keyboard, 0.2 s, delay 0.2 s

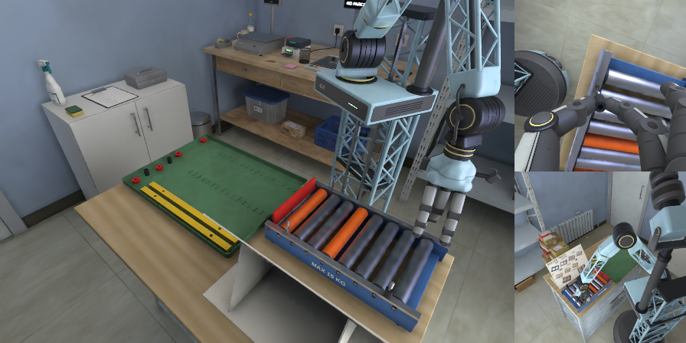R 467 568 572, -4 100 -8, -43 -9 -90, 9, tips 0 -18 175, 30 95 176, 0 15 178, -30 95 176. Base. Camera 715, 0 60 80, 100 0 0

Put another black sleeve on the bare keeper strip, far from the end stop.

> x9 middle 0 0 -1
